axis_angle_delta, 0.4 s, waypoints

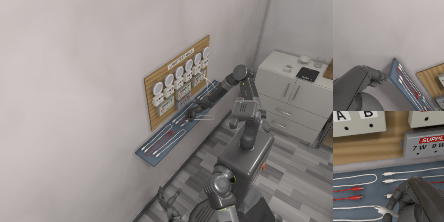R 484 -219 976, 0 61 -79, 88 -37 -29, 0, tips 18 34 106, 19 55 107, 7 45 62, -10 43 56, -22 42 51. L 242 287 1009, 36 -93 -6, -88 -36 32, 96, tips 15 12 123, 21 -106 124, 4 -106 125, -13 -107 122, -28 -104 102. Base. Camera -174 730 2149, 49 -54 -68, -77 -64 -5

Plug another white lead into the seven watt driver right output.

right position: -0.1 0.5 2.2; rotation: 0.41 0.40 -0.82 8.8; gripper: 0.0; thumb: 0.0 0.6 -0.3; index: 0.3 -1.1 -0.8; middle: 0.0 0.1 -0.1; ring: 0.0 0.0 0.0; little: 0.1 0.1 -0.1
left position: 0.0 -0.1 0.0
base: 0.0 0.0 0.0
